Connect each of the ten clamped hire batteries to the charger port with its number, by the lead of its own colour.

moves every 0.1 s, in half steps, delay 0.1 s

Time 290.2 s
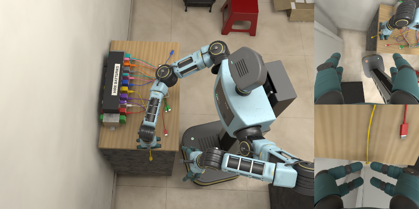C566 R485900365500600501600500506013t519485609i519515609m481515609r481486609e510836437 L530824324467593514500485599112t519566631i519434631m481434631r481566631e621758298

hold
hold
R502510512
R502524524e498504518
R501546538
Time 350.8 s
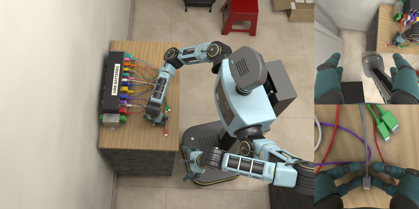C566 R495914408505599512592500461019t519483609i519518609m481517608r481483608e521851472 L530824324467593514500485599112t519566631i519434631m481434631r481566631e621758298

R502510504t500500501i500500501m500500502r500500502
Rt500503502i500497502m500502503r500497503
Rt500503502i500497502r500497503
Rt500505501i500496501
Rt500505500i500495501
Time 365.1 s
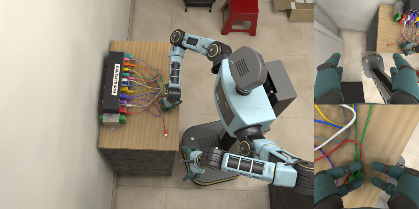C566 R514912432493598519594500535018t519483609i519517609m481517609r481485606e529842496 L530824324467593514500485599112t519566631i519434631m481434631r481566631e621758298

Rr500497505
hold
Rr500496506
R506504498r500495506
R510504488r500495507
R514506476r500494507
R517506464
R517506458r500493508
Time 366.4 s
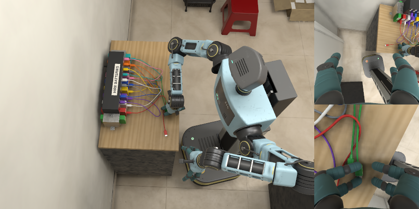C566 R518912420493598519594500535018t519483609i519517609m481517609r481482610e526849485 L530824324467593514500485599112t519566631i519434631m481434631r481566631e621758298

R517504456
R517504460r500497502
R515504466
hold
R506504490r500497502
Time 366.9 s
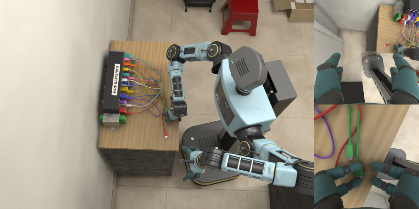C566 R521912412492598520594501534018t519483609i519517609m481517609r481482610e524853477 L530824324467593514500485599112t519566631i519434631m481434631r481566631e621758298

hold
Rt500499501r500498502
Rr500498502
hold
Rr500498502
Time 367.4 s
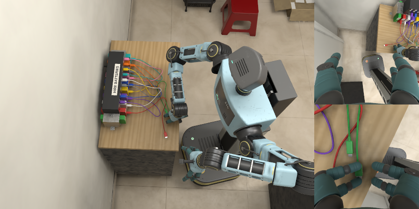C566 R522912411492598520594501535018t519483609i519517609m481517609r481482609e524853477 L530824324467593514500485599112t519566631i519434631m481434631r481566631e621758298

hold
hold
hold
Rr500498502
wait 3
Rr500499502
hold
hold
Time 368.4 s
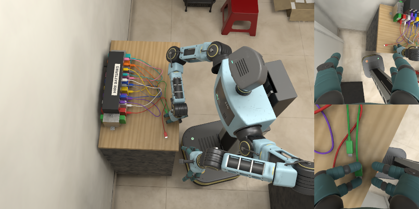C566 R522912411492598520594500535018t519483609i519517609m481517609r481483609e524853476 L530824324467593514500485599112t519566631i519434631m481434631r481566631e621758298

hold
hold
hold
Rr500497502
hold
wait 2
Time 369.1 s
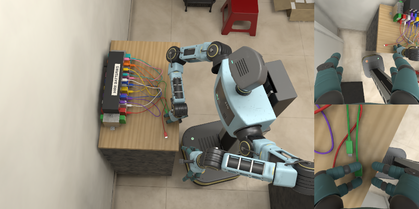C566 R522912411492598520594500535018t519483609i519517609m481517609r481483609e524853476 L530824324467593514500485599112t519566631i519434631m481434631r481566631e621758298

hold
hold
Rr500498503
hold
hold
Rt500500499
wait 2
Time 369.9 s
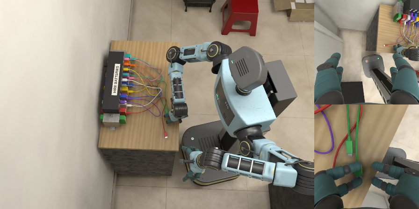C566 R522912411492598520594500535018t519483609i519517609m481517609r481483609e524853476 L530824324467593514500485599112t519566631i519434631m481434631r481566631e621758298

Rt500500501
Rr500497503
hold
hold
hold
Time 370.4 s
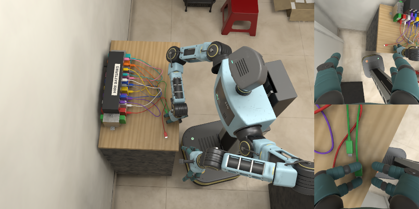C566 R522912411492598520594500535018t519483609i519517609m481517609r481483609e524853476 L530824324467593514500485599112t519566631i519434631m481434631r481566631e621758298

Rr500496503
hold
hold
Rr500496502
Rr500497502
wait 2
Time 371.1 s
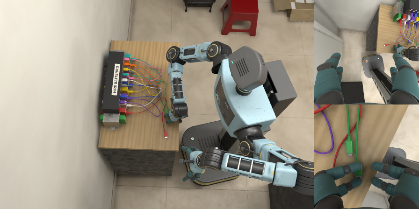C566 R522912411492598520594500535018t519483609i519517609m481517609r481482609e524853476 L530824324467593514500485599112t519566631i519434631m481434631r481566631e621758298

R502500502
R502494502
R500484502
R500468502
R498450496502496500500r500501500
R496432488504490500500r500502499e466472479
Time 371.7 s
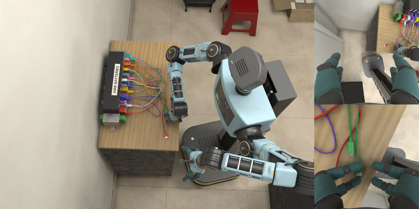C566 R521908411492598520594500535018t519483609i519517609m481517609r481480611e523852476 L530824324467593514500485599112t519566631i519434631m481434631r481566631e621758298

R490436478506488500500r500502498e455462467
R487454472506490500500e455460459
R489476474504494500500r500501499e467470465
hold
R498496494
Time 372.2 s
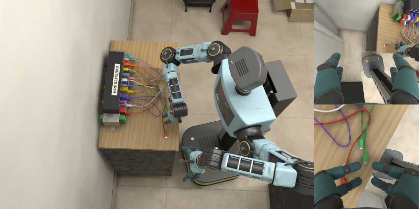C566 R519899406491597523591499541018t519483609i519517609m481517609r481482609e515845470 L530824324467593514500485599112t519566631i519434631m481434631r481566631e621758298

hold
hold
hold
R496510514e496488514
R489522528498500500500e495478528
R479540550e505478550
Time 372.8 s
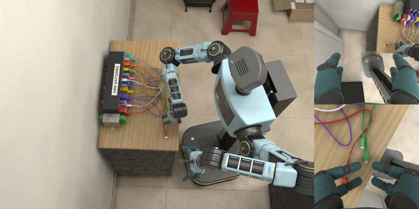C566 R518900407491597522591499541018t519483609i519517609m481517609r481482609e515843471 L530824324467593514500485599112t519566631i519434631m481434631r481566631e621758298

R473554561496502502500e517484562
R479562552
R487562534
R496550516498502500500
R500536506
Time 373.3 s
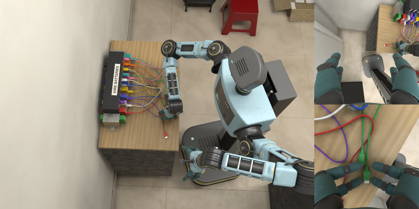C566 R514912416491597521592500540018t519483609i519517609m481517609r481483609e518843480 L530824324467593514500485599112t519566631i519434631m481434631r481566631e621758298

R502520500
Rt500504501i500495500m500495500r500505500
R502512502m500496501r500504501
Rt500503502i500495500m500496501r500504501
Rt500503502i500495500m500502501r500498501
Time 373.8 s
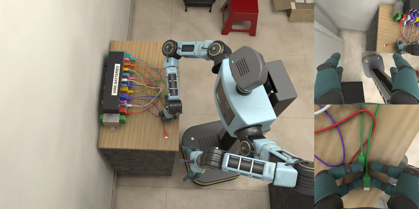C566 R514914416491598520592501540009t519488607i519513609m481514608r481485608e518843480 L530824324467593514500485599112t519566631i519434631m481434631r481566631e620757298

Rt500503502i500495500
Rt500503502i500495500
Rt500503503i500495500m500502502
Rt500501502i500497499
Rt499498501i500498498m500499501r500501501
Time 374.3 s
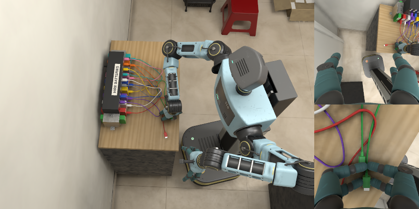C566 R514914416491598520592501540000t519495607i519508610m481514607r481485607e518843480 L530824324467593514500485599112t519566631i519434631m481434631r481566631e621757298

Rt499499500i500496496m500497500r500503500
Rm500498500
Rt500501500i500495496m500496499r500504499
Ri500495496r500505499
Rm500496499
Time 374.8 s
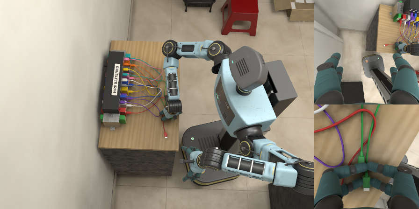C566 R514914416491598520592501540000t518495606i519507608m481514606r481486606e518843480 L530824324467593514500485599112t519566631i519434631m481434631r481566631e621757298

Rt500497502i500500499m500500501r500500501
hold
Ri500499499m500499501r500501501
Rt500500501i500496496m500497499r500504499
R500504502t500502500i500493495m500494498r500506498
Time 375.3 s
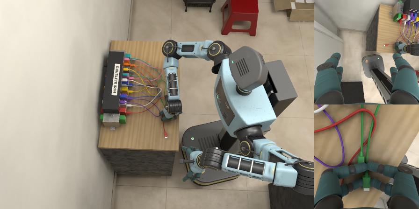C566 R514914416491598520592501540000t518494606i519507608m481514606r481486606e518843480 L530824324467593514500485599112t519566631i519434631m481434631r481566631e621757298

R500500502t500502499
R502494502r500506497
R502488502t500498501i500500499m500499500r500501500
R502486502t500497502i500502500m500500501r500500501
R502486500
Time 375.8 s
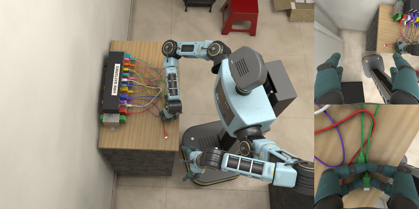C566 R514913417491598520592500540000t518493606i519506608m481514607r481485607e518843480 L530824324467593514500485599112t519566631i519434631m481434631r481566631e621758298

R502490500
Rt500502499i500496498m500496498r500504498
Rt500504497i500493495m500493495r500508495
Rt500504497m500493495
Rt500502499i500497498m500496497r500505497
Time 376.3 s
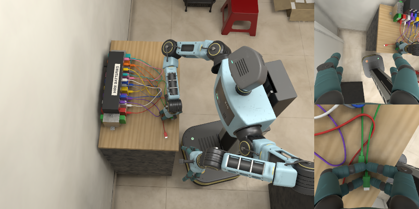C566 R514912416491598520592500539000t518493607i519505606m481514608r481486608e518842480 L530824324467593514500485599112t519566631i519434631m481434631r481566631e621758298

Rt500499501i500502501m500500501r500500501
Rm500500501r500500501
Rt500499501i500502501m500499500r500500499
R502500498t500501500i500499500m500497498r500503498
R504500490500504500500t500503498i500495497m500494496r500506496
R506500476500510500500t500504497i500493496m500492495r500508495
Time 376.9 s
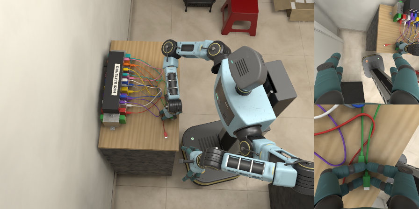C566 R514912416491597520592500539000t518492608i519507607m481514609r481485608e518843480 L530824324467593514500485599112t519566631i519434631m481434631r481566631e621758298

R509498462500526500500m500493495
R509500452502540500500t500500501i500500501m500498498r500502499
R511502446502544500500t500499501i500502501m500500499r500499500
R511506448500540500500t500499501i500502501
R511510460500526500500r500501500
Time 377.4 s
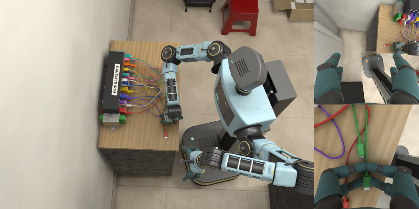C566 R516912407496597523598500518000t518492608i519506608m481515608r481485608e517848469 L530824324467593514500485599112t519566631i519434631m481434631r481566631e621757298

R509512472m500499500
R506510486t500497500i500503500m500500501r500501500
Rt500493501i500508501m500501501r500499500
Rt500491501i500510501m500502501r500498501
Rt500494501r500498501
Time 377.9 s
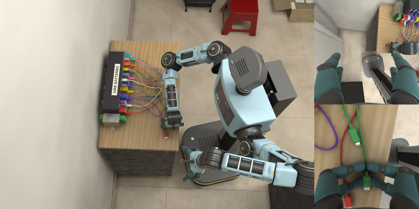C566 R517914402498597523600500509008t518487609i519511608m481515608r481485608e517849465 L530824324467593514500485599112t519566631i519434631m481434631r481566631e621757298

Rm500503501r500497501
Rr500497502
Rm500503502
R502502502498500500500m500503502
R502502502490500500500r500497502
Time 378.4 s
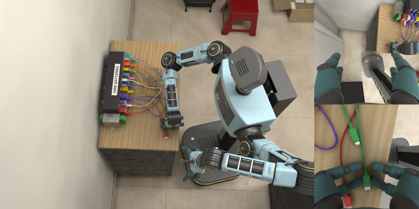C566 R517914402498597523600500509018t518483609i519517609m481516608r481484608e517849466 L530824324467593514500485599112t519566631i519434631m481434631r481566631e621758298

R502502502480500500500m500503502
R500504502472498497500m500503502r500497502
R500504502470498497500m500503502r500497502
R500504502474500497500m500502502r500498502
R502504500482500498500
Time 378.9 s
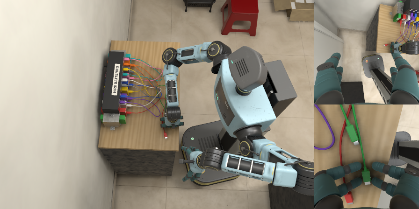C566 R517914402499600507600500510018t518483609i519517609m481518609r481482609e520848475 L530824324467593514500485599112t519566631i519434631m481434631r481566631e621758298

R502502500490500500500
hold
Rm500500501r500500501
hold
hold
R500500508500496500500r500501500
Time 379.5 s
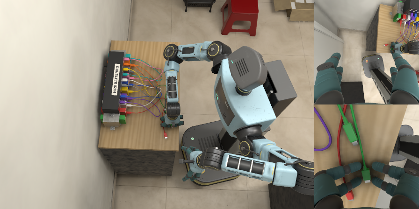C566 R517914401500600500600500509018t518483609i519517609m481518610r481482610e520848477 L530824324467593514500485599112t519566631i519434631m481434631r481566631e621758298

R498498514498492500500m500499500
R496500522500488500500
R495500526500486500500m500499499r500501499
R498500520500490500500
hold
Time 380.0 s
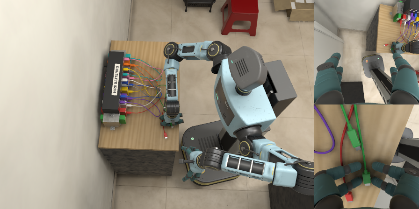C566 R516914405500600500599500516018t518483609i519517609m481517610r481483610e521846480 L530824324467593514500485599112t519566631i519434631m481434631r481566631e621758298

hold
hold
R500504500
R500508500
R502510502
R502510502
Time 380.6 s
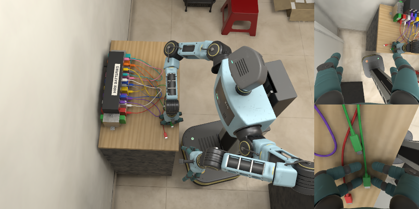C566 R516915406500600500598500517018t518483609i519517609m481517609r481483609e521846481 L530824324467593514500485599112t519566631i519434631m481434631r481566631e621757298

Rt500504500i500495500m500495500r500505500
Ri500496501
Rt500504501i500496501
Rt500504501i500496501m500501501r500499501
Rt500504501i500496501
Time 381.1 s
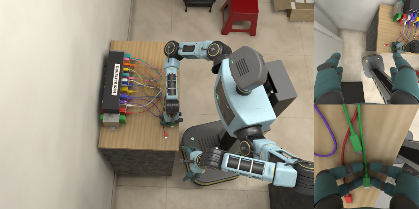C566 R516915405500600500598500517009t518488608i519513608m481514609r481486609e521846481 L530824324467593514500485599112t519566631i519434631m481434631r481566631e621757298

Rt500504501i500496501
Rt501504501i500496501
Rt501504501i500496501m500501501
Rt500504501i500496501
Rt500504501i500496501
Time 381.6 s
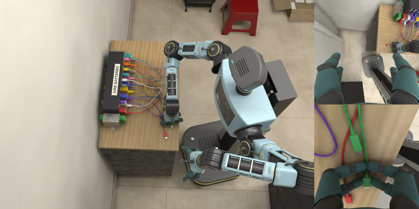C566 R516915405500600500598500517000t519494608i519508609m481515608r481485609e521846481 L530824324467593514500485599112t519566631i519434631m481434631r481566631e621757298

Rt500500501i500499500
R502510502t500501499i500497498m500497499r500503499
Rt500502498i500494496m500494497r500506497
Rt500504497i500493495m500493496r500507496
Ri500493496
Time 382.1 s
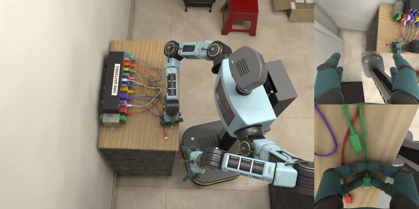C566 R516915405500600500598500517000t518495608i519507608m481514608r481486608e521846480 L530824324467593514500485599112t519566631i519434631m481434631r481566631e621757298

Rm500494497
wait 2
R502500502t500505497i500492495m500492496r500508496
R502492502
R502480502
R502468502i500491494m500492495r500508495
R502466502
R502470502
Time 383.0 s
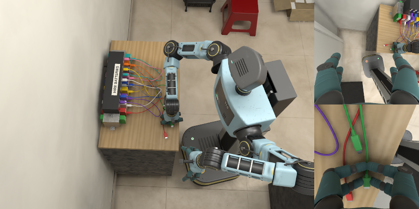C566 R516912406500600500599500517000t519495608i519507609m481513608r481487608e521845481 L530824324467593514500485599112t519566631i519434631m481434631r481566631e621758298

R502482500
hold
hold
hold
R498486508500502500500
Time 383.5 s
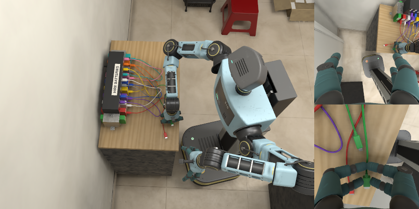C566 R516909406500600500599500517000t519495608i519507609m481513608r481487608e520844481 L530824324467593514500485599112t519566631i519434631m481434631r481566631e621758298

R494470514500508500500
R487448526500522500500
R483432534500534500500
R479422542500548500500
R475420548498558500500
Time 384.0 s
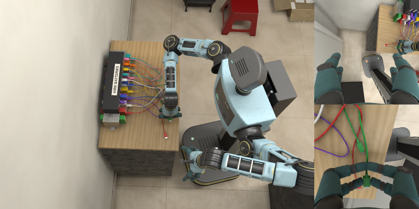C566 R513898411500600499600500499000t519495608i519507609m481513608r481487608e521840487 L530824324467593514500485599112t519566631i519434631m481434631r481566631e621758298

R467422551498566500500
R461430555500572500500
R455438557500574500500
R449448557500576500500
R445456559498576500500
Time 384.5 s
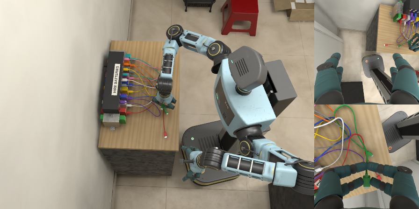C566 R504883422499600498586500449000t519495608i519507609m481513608r481487608e524832497 L530824324467593514500485599112t519566631i519434631m481434631r481566631e621758298

R443464559500576502500
R441484559500576502500
R441502555500576502500
R433518549500574502500
R427526545500572502500
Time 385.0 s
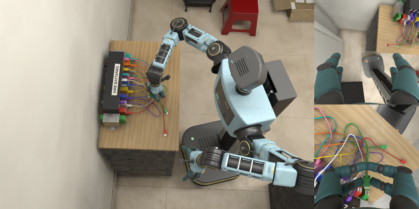C566 R491880434498600499545500411000t519495608i519507609m481513608r481487608e528828503 L530824324467593514500485599112t519566631i519434631m481434631r481566631e621758298

R415528536500568502500
R407526528500564502500
R400526520500554504500e469512465
R398526514502542504500
R410526508502526504500
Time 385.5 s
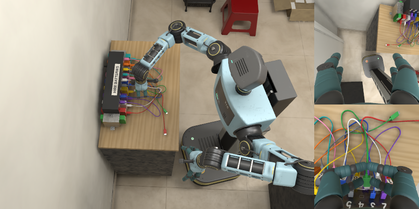C566 R470886441497600500501500400000t519495608i519507609m481513608r481487608e524831497 L530824324467593514500485599112t519566631i519434631m481434631r481566631e621758298

R428524505
R448522503
R466520501
R482514500
R492506500
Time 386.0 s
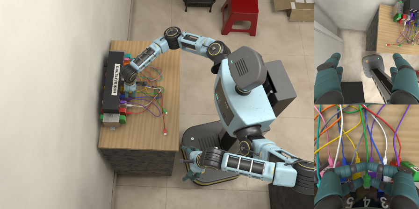C566 R459891442496600501495500400000t519495608i519507609m481513608r481487608e519833491 L530824324467593514500485599112t519566631i519434631m481434631r481566631e621758298

hold
hold
hold
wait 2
R498498500t500507495i500490492m500490493r500510493
R496498502498502500500i500489492m500489493r500511493
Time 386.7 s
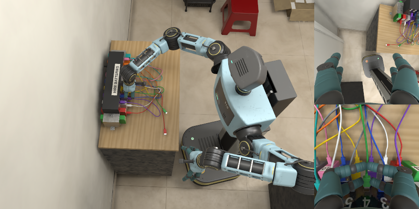C566 R458891442495600501496500400000t519495608i519507609m481513608r481487608e519833491 L530824324467593514500485599112t519566631i519434631m481434631r481566631e621758298

R494498502
R492500502
R492500500
R492500500i500489491
R492500500
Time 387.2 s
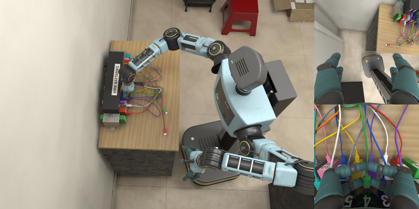C566 R456891442496600500495499400000t519495608i519507609m481513608r481487608e519833490 L530824324467593514500485599112t519566631i519434631m481434631r481566631e621758298

R494500502r500511492
hold
R496500500
hold
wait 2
R494500502t500510491i500484485m500484487r500516487
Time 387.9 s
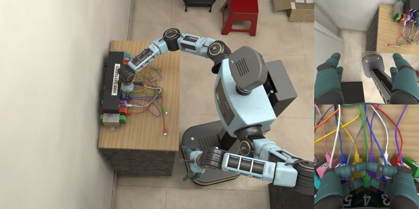C566 R456891442495600500495500400000t519495608i519506609m481513608r481487608e518833489 L530824324467593514500485599112t519566631i519434631m481434631r481566631e621758298

R492502502t500513488i500481481m500481483r500520482
R488502502m500481482
R486502502i500481481
R484502502m500481483
R482502502
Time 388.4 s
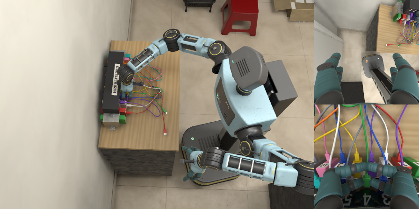C566 R455891442495600500495500400000t519495608i519506608m481512607r481487608e518833488 L530824324467593514500485599112t519566631i519434631m481434631r481566631e621758298

hold
hold
hold
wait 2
R494502502t500511489i500483483m500482485r500518484
R496502502t500503495i500492492m500489493r500511492
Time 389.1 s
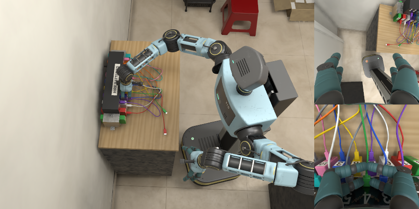C566 R454891442495600500495500400000t519495608i519506608m481512607r481487608e517833488 L530824324467593514500485599112t519566631i519434631m481434631r481566631e621758298

R500500500t500493500i500505499m500499500r500501499
R502500500t500490501i500510501m500503501r500498501
R502500500t500490502i500511502m500503501r500498501
Rt500494502i500507502m500503502
R504498500t500498501i500502501
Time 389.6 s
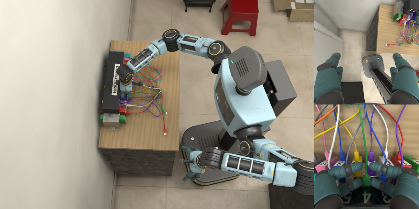C566 R454891442495600500495500400015t519484609i519515609m481514608r481485608e517833488 L530824324467593514500485599112t519566631i519434631m481434631r481566631e621758298

R506494500r500498501
R514484500t500501500r500499501
R524472498500496498500r500499501
R544464493500484500500r500501500
R562464485500468500500m500499500r500501500
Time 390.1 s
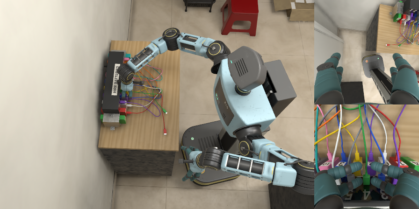C566 R457887441495600500498500400014t519485609i519515609m481516610r481484609e519832491 L530824324467593514500485599112t519566631i519434631m481434631r481566631e621758298

R574474477500446498500
R575486471500428498500
R573496471500416498500
R569502469500410496500
R567506471502408496500
